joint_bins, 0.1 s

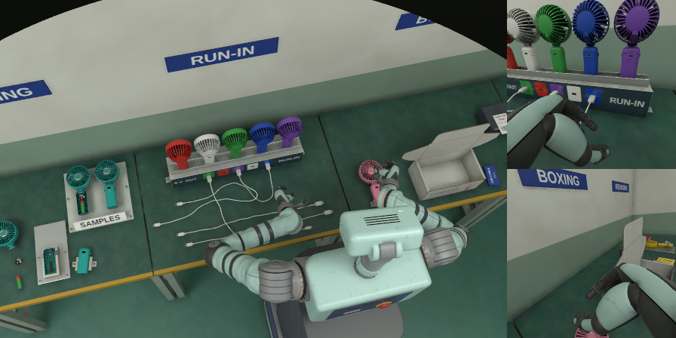R joints 8 40 -31 144 117 126 -96, 392 -248 255, 75 25 -62, 31 -95 -1, 14, tips 13 21 105, 13 58 105, 6 37 62. L joints 33 38 -73 112 141 86 -63, 421 67 91, 41 -54 -73, -80 -59 0, 14, tips 13 -21 105, 13 -58 105, 5 -36 62. Torso joints 373. Base. Camera -228 397 1894, 39 -11 -91, -23 -97 2

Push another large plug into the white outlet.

128 128 128 128 128 128 128 45 128 128 128 128 128 128 128 128 128 128 131 126 128 133 110 130 44 128 128 128 128 128 128 128 128 128 128 128 128 128
